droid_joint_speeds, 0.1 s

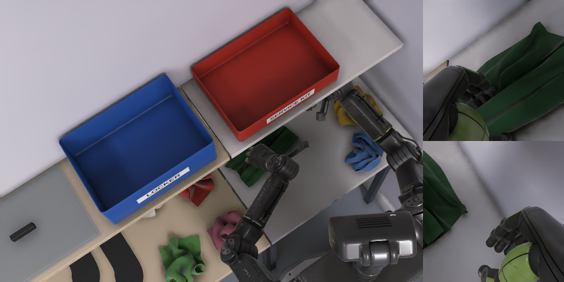R joints 36 29 -17 81 48 -74 -21, 587 -259 76, 1 0 -100, 85 52 1, 26, tips 15 26 124, 21 67 125, 4 68 125, -12 69 122, -28 70 109. L joints 46 1 -68 79 5 -86 75, 516 -52 15, 3 1 -100, -99 -16 -3, 50, tips 15 -15 124, 21 -80 125, 4 -79 125, -12 -77 122, -27 -75 109. Torso joints 428. Base. Camera -57 321 1932, 36 -13 -92, -55 -83 -10

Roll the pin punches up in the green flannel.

[0.00, 0.00, 0.00, 0.00, 0.00, 0.00, 0.00, 0.72, 0.000, 0.000, 0.000, 0.000, 0.000, 0.000, 0.000, 0.000, 0.000, 0.000, 0.000, 0.000, 0.000, 0.000, 0.000, 0.01, -0.02, -0.10, 0.01, -0.15, -0.06, 0.05, 0.64, 0.000, 0.000, 0.000, 0.000, 0.000, 0.000, 0.000, 0.000, 0.000, 0.000, 0.000, 0.000, 0.000, 0.000, 0.000, 0.000, 0.000, 0.000, 0.00]
